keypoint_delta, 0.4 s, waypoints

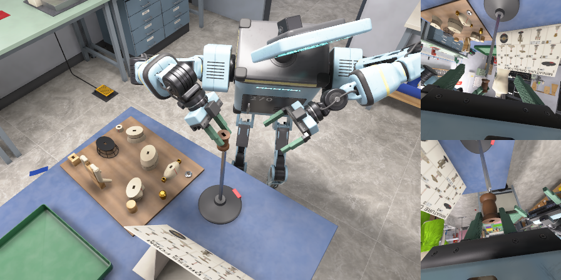R 35 687 595, 57 77 -30, 48 -1 88, 37. L 208 759 660, -83 47 -30, 34 1 -94, 110. Base. Camera 1092, 0 76 65, 100 0 0

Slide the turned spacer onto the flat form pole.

R504508504518499532482499468 L500499499500502501501503502 B500500500
